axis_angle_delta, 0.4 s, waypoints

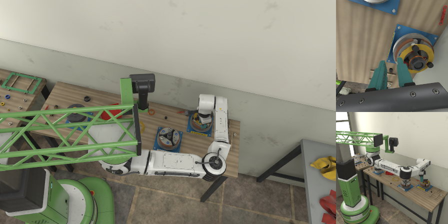R 786 255 128, 15 1 -99, -10 100 0, 26. Base. Camera 373 -378 1313, 16 52 -84, 98 -15 10

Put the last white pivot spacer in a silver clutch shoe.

position: 16.6 -2.2 -3.2; rotation: -0.02 -0.45 -0.89 21.2
base: 0.0 0.0 0.0
